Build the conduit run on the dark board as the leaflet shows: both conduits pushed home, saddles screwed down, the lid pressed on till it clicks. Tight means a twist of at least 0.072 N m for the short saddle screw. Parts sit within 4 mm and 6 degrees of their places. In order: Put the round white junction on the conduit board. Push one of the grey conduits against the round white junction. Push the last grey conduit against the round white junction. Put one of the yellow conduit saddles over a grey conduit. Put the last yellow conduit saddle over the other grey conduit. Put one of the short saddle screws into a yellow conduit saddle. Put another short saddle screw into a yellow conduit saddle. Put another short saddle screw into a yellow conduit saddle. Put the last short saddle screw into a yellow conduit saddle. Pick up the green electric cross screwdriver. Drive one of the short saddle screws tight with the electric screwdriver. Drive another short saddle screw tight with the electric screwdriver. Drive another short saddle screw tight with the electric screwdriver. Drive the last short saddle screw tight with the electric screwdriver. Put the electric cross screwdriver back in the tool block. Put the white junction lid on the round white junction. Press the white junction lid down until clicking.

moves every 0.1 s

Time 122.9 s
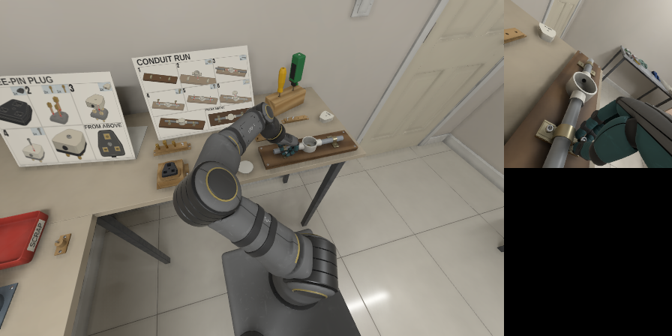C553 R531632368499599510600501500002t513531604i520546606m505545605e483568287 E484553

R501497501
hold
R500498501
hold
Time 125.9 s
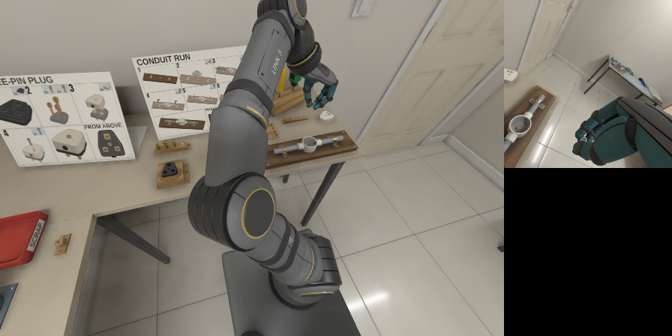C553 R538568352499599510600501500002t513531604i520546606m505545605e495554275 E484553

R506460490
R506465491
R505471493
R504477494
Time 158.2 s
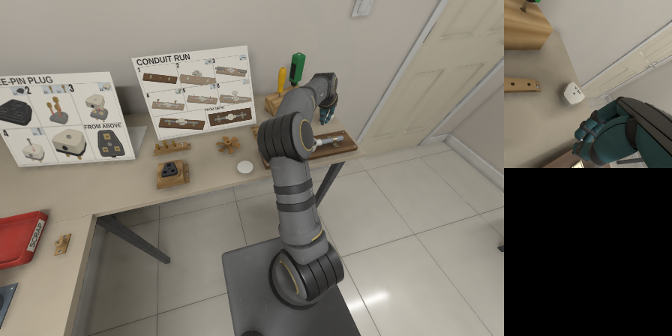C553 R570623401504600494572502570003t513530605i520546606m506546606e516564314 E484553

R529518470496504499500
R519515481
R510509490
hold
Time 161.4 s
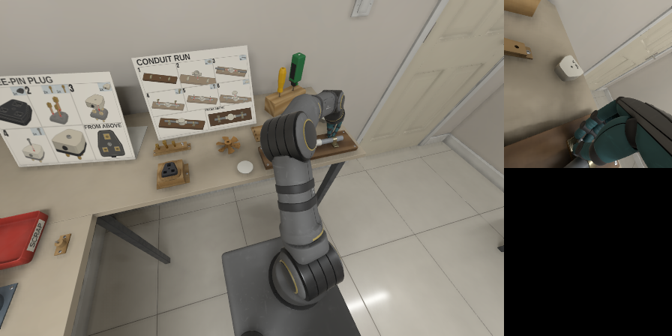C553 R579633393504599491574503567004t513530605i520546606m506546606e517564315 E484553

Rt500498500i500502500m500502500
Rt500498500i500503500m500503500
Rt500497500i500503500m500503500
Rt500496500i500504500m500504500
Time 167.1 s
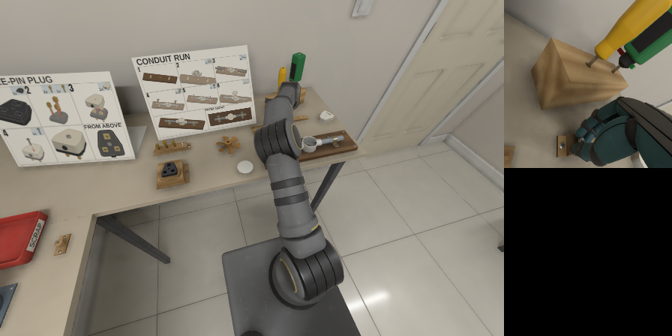C553 R539636424501600502541498591006t513530605i520548605m506548605e514575323 E484553

R500492500i500499500
R501489500t500501500
R501483500
R501478500m500499500
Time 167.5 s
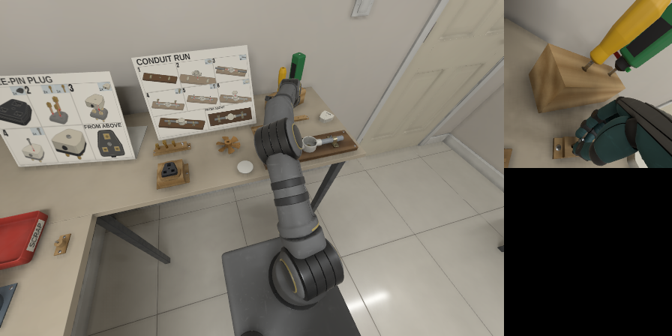C553 R539633424501600502541498591004t513531605i520548605m505548605e515574322 E484553

R500478500t500502500
R500485500i500499500
Rm500498499
hold
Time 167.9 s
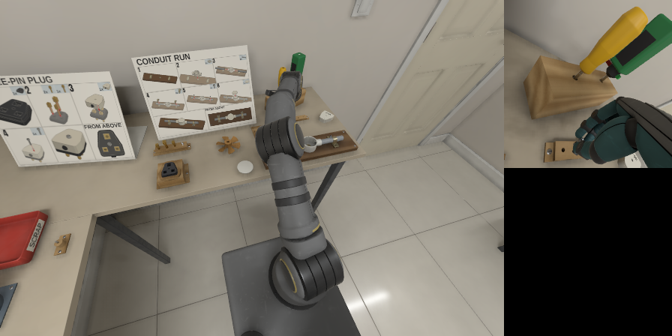C553 R539628424501600502541498591003t513531605i520548606m505547606e515573321 E484553

hold
hold
R510491492496508501500
R519484483493515501500m501500500
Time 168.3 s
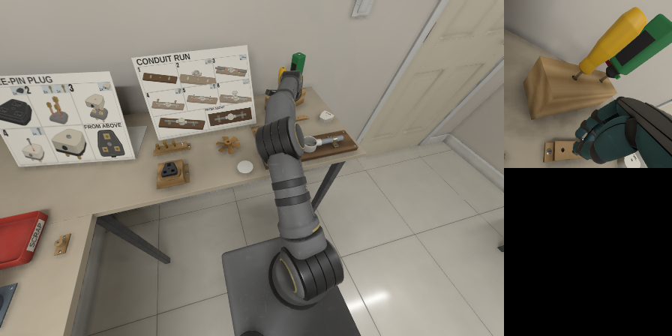C553 R540627423501600501542499591003t513531605i520547606m505547605e515573321 E484553

R527481475490520501500
R529485472490522501500
R529490472491523501500m500499500
R530495472492523500500
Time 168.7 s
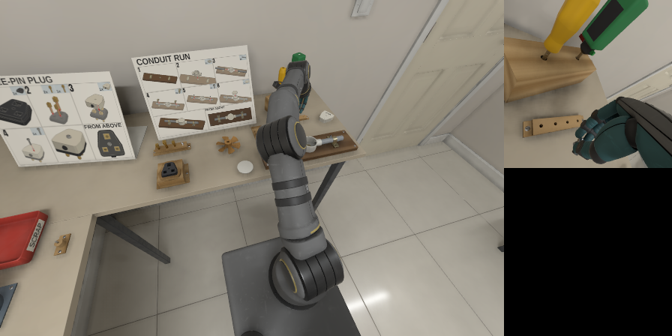C553 R549622414498600491562509578003t513531605i520547606m506547605e516572321 E484553

R530498472493523499500
R529499472494522499500
R529500471497522499500
R529500471499522499500
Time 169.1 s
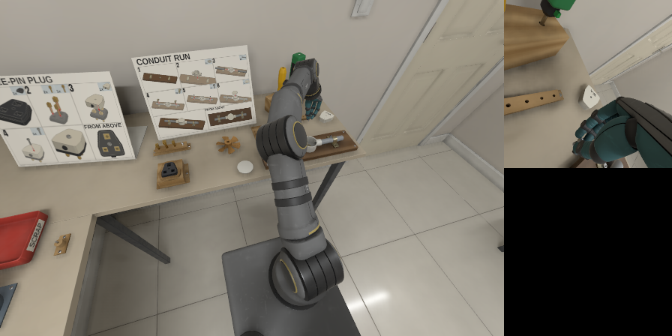C553 R558622405495599485580513558003t513531605i520547606m506547606e516571320 E484553

R529500471501522498500e491496494
R528499471503523498500
R528500471505523497500
R528500470507523497500
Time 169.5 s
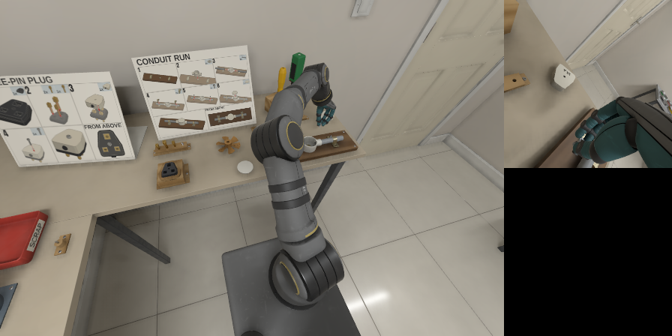C553 R568622396494599490593510536003t513531605i520547606m506547606e513569318 E484553

R529503469509522497500
R529506469510522497500
R528513470511522497500
R525517473511520497500
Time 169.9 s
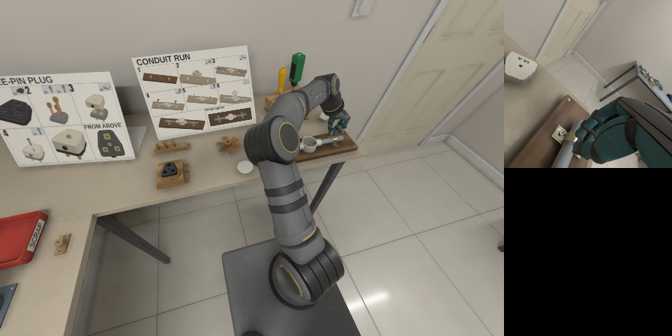C553 R576623387495600501599505515003t513531605i520547606m506547606e509567315 E484553

R517515481508514497500
hold
hold
hold
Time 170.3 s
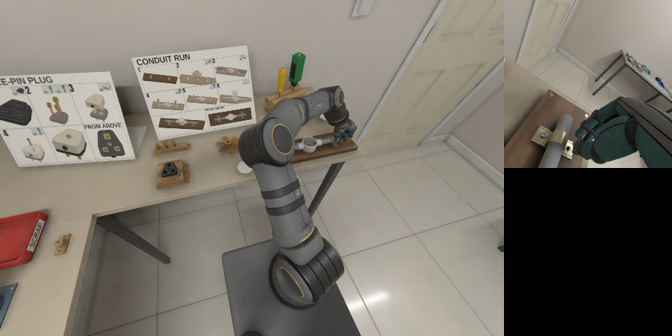C553 R582627381499599510600501500003t513531605i520547606m506547606e507567314 E484553

hold
R500500500
hold
R500502500
R499506501
R499510501
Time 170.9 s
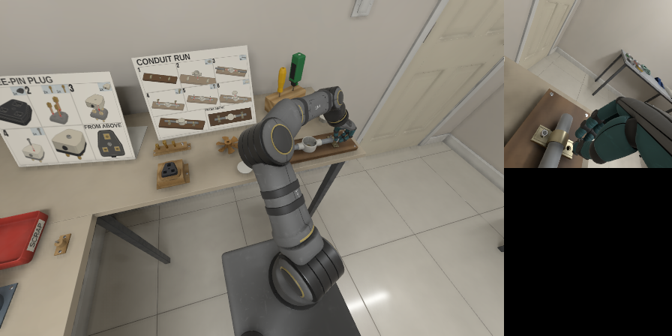C553 R581628381499600510600501500003t513531605i520547606m506547606e507568314 E484553

R500510500
R500507500
hold
hold
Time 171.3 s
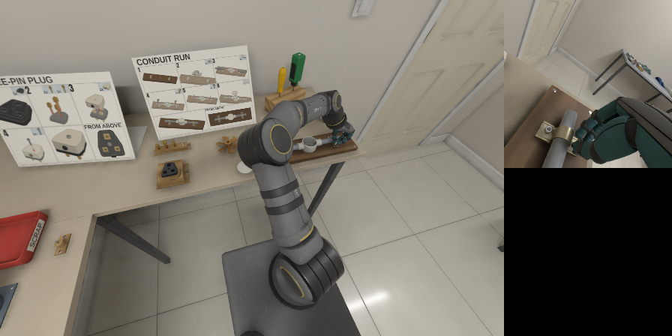C553 R581631382499600510600501500003t513531605i520547606m506547606e507568315 E484553

hold
R501502500
R501503500
R501504500
R501504500
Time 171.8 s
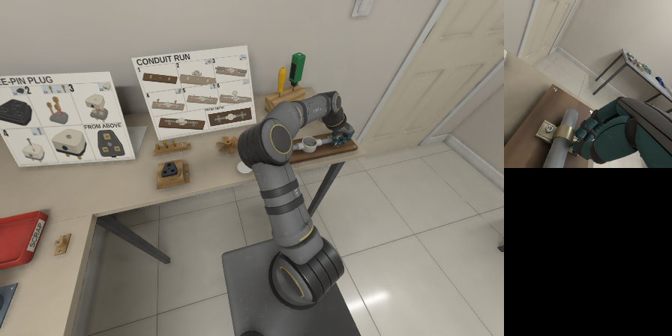C553 R581632382499600510600501500003t513531605i520547606m506547606e507569315 E484553

hold
hold
hold
hold
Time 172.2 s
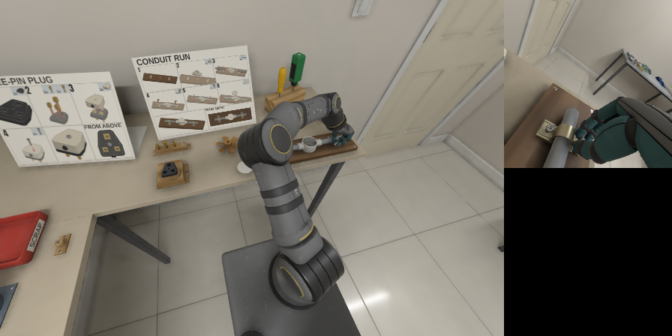C553 R582632382499599510600501500003t513531605i520547606m506547606e507569315 E484553

R500499500
R500497500
R500496500
R501496500
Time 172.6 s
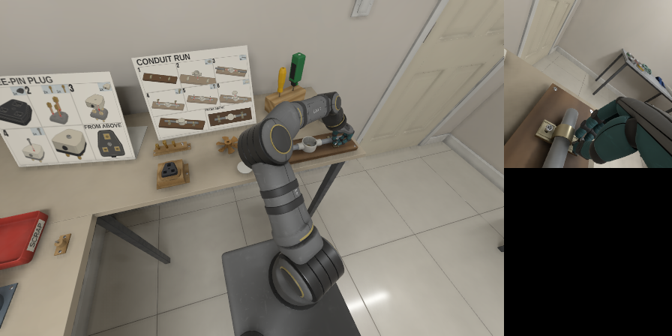C553 R582632381499600510600501500003t513531605i520547606m506547606e507569315 E484553

R501497500
hold
hold
R500499500
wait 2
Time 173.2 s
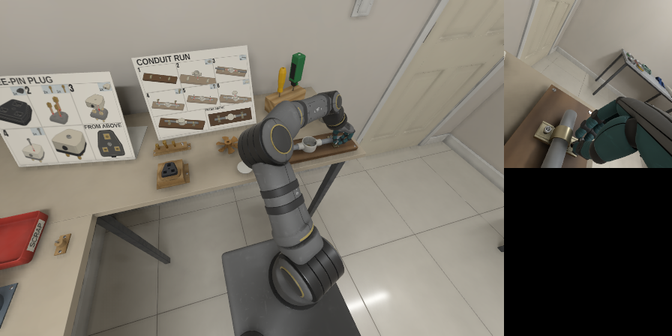C553 R582631381499600510600501500003t513531605i520547606m506547606e507568315 E484553

hold
R501501500
R501503499
hold
R500503499
R500502500
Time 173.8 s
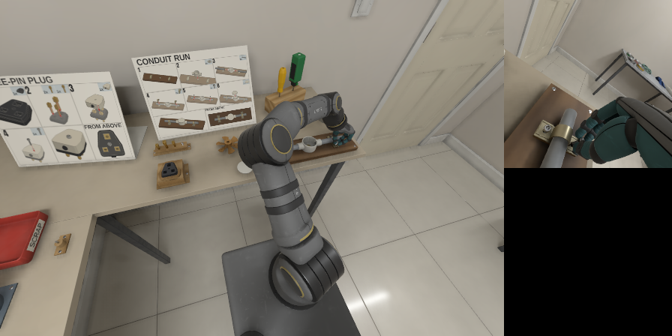C553 R582632381499599510600501500003t513531605i520547606m506547606e507568315 E484553

R500502500
hold
R500501500
hold
hold
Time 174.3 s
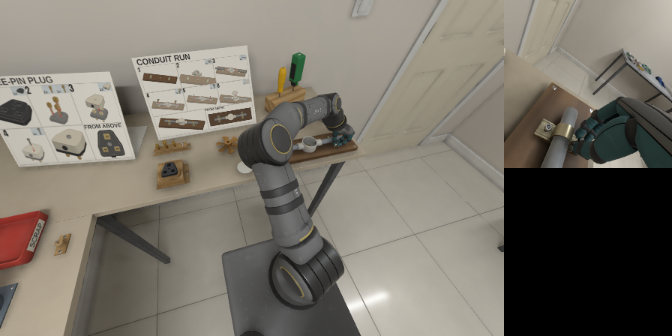C553 R582632381499599510600501500003t513531605i520547606m506547606e507569315 E484553

hold
hold
R501501501
hold
hold
hold
R500500500
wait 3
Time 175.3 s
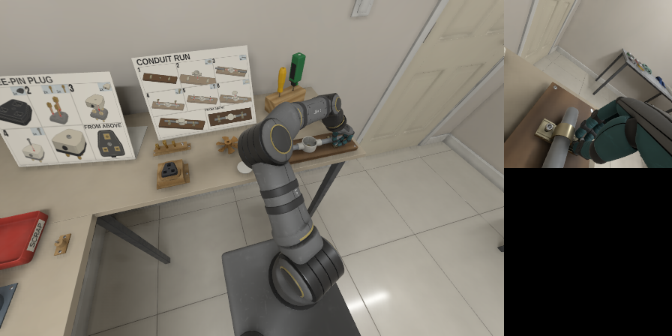C553 R582633381499600510600501500003t513531605i520547606m506547606e507569315 E484553

R500501500
hold
hold
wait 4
Rt500501500
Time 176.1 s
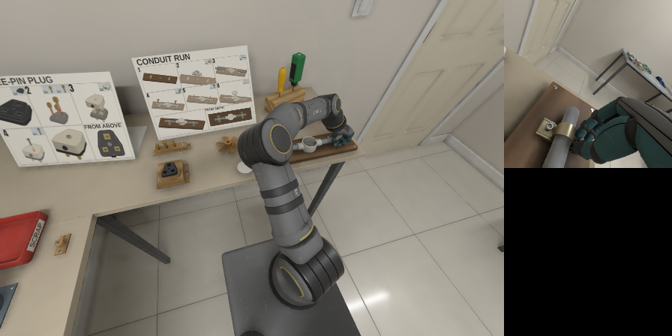C553 R582633381499600510600501500003t513531605i520547606m506547606e507569315 E484553

Rt500499500i500501500m500501500
Rt500499500i500502500m500502500
Rt500498500i500503500m500503500
Rt500497500i500503500m500503500
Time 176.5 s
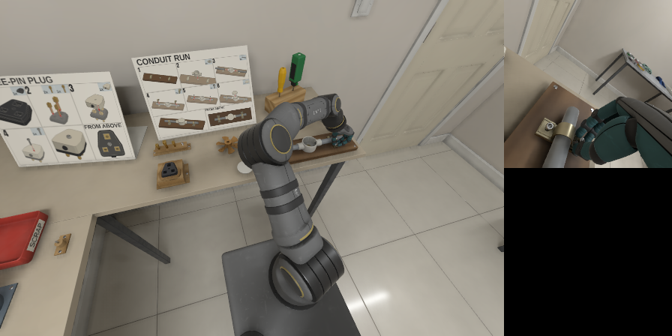C553 R582633381499600510600501500006t513530605i520549606m506549606e507569315 E484553

Rt500496500i500504500m500504500
Ri500502500
hold
hold
hold
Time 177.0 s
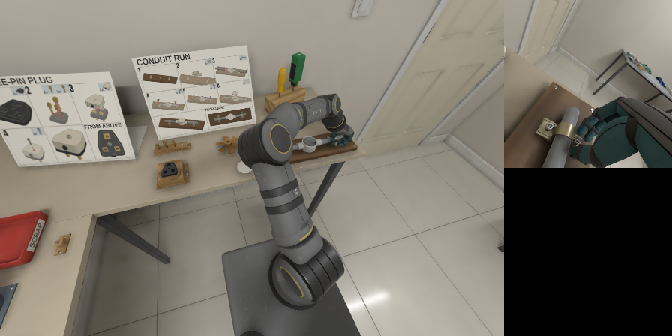C553 R582633381499600510600501500014t512526605i520552606m506553606e507569315 E484553

R500497500
R500492499
R500486499
R501480500
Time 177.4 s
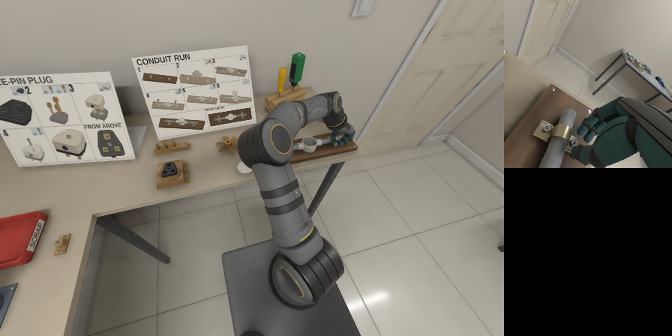C553 R582630381499600510600501500014t512526605i520552606m506553606e507568314 E484553

R501475501
R501472501
R500479501
hold
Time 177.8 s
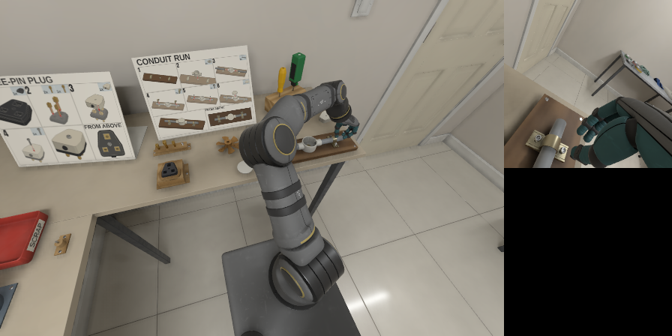C553 R582622381499599510600501500014t512526605i520552606m506553606e508566313 E484553

R500496500
hold
hold
hold
R500490501t500497500i500504500m500504500
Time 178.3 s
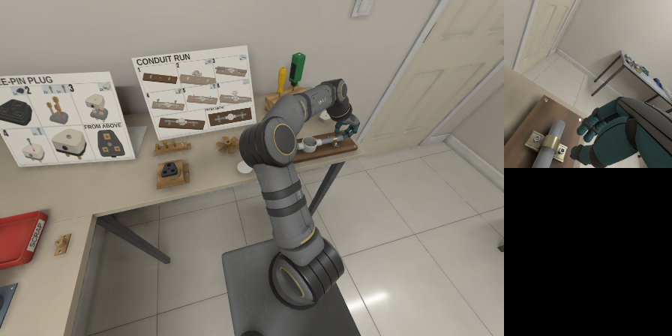C553 R582622381499599510600501500014t512526605i520552606m506553606e508565312 E484553

R500481501t500491500i500510500m500509500
R500472501t500486500i500515500m500514500
R501472500t500483500i500517500m500517500
R501479500t500486499i500514499m500514499
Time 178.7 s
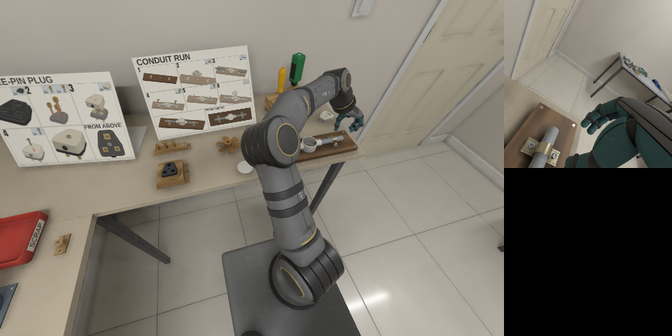C553 R582614381499600510600501500046t512511605i520569606m506569606e509564311 E484553

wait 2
R500499500i500501500m500501500
hold
Rt500499500
R501500500
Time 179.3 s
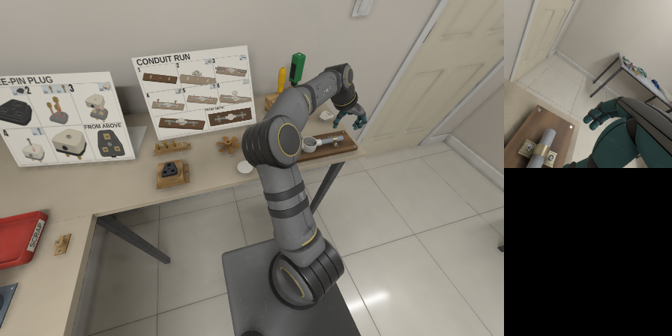C553 R582612381499600510600501500057t512505604i520575605m506575605e509563311 E484553

R503501499498498499500
R508502496495495497500
R515504491490491494500
R522505487485486491500e507497499
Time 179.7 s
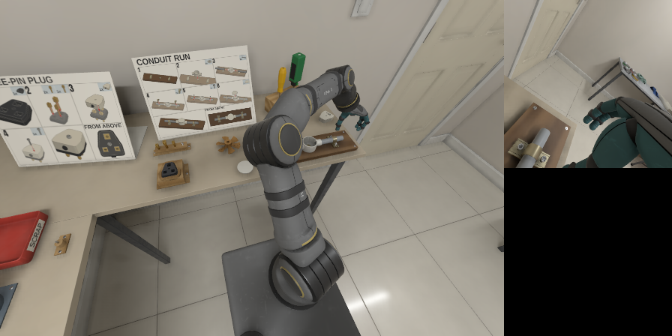C553 R585613379503600503600497507058t512504604i520575605m506575605e510563311 E484553

R527507484480481489500e511494498
R532507482475475487500e515491497
R534507482470470485500e516491496
R536507483466464483500e517490495
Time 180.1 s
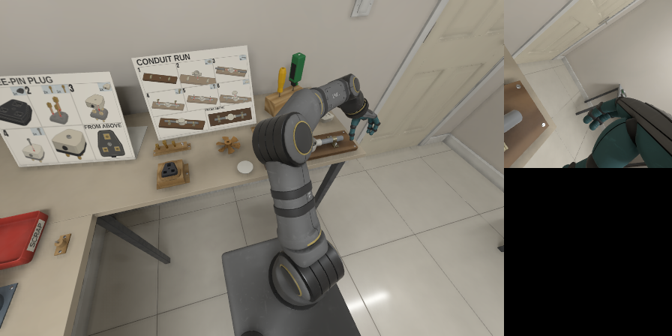C553 R596615372521595478592489537058t512504604i520575605m506575605e514561310 E484553

R535506487461458482500e519489493
R532505492457452481500e520488491
R527503499453446480500e520488489
R520503507451440479500e520487487
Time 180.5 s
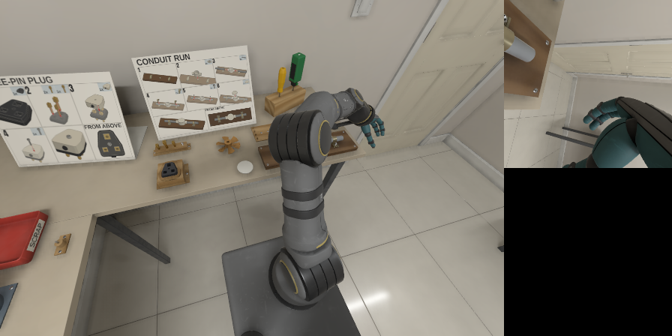C553 R606616369553574458563498577058t512504604i520575605m506575605e520557308 E484553

R511502517450435477500e520487484
R493506531452427476500e520486482
R461514551463419480500e519487480
R419521566482419493500e515488481
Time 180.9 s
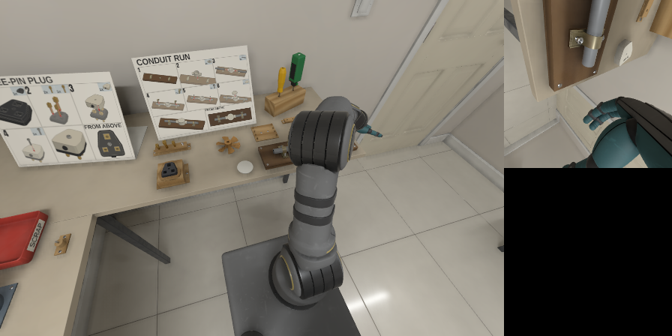C553 R604618382594535498485543589058t512504604i520575605m506575605e527553303 E484553

R382522570502426512500e511491483
R358513560513437529500e507493486
R348499543518444538500e505494488
R348481525518448540500e504495489
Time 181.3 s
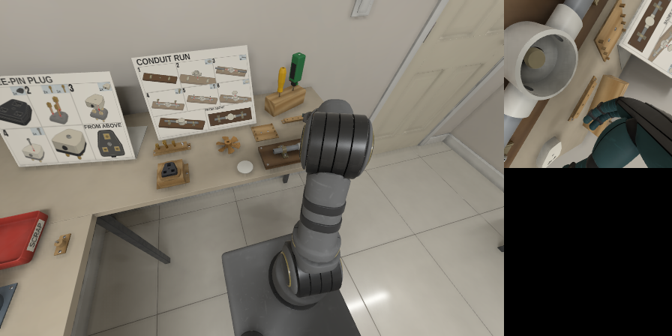C553 R558622403558552563420520557058t512504604i520575605m506575605e530550297 E484553

R357464509517449537500e504495491
R373447496518449529500e504496492
R394436487520449519500e503497493
R415431480522450510500e503498494
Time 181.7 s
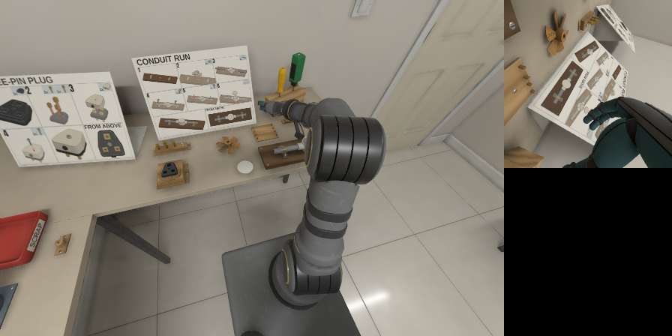C553 R515605403497545589401486504058t512504604i520575605m506575605e531548294 E484553

R434433475523454503500e503499496
R450440471521458499500e503499497
R464450471519464497500e503499498
R475461474516471496500
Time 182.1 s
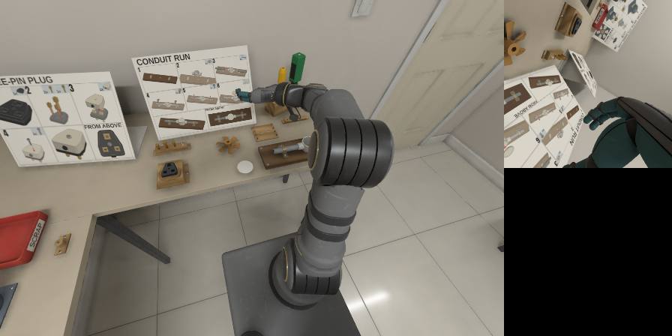C553 R498587394459526588409491460058t512504604i520575605m506575605e532548292 E484553

R483471478512478497500
R490481485508485498500
R495489491504491499500
hold
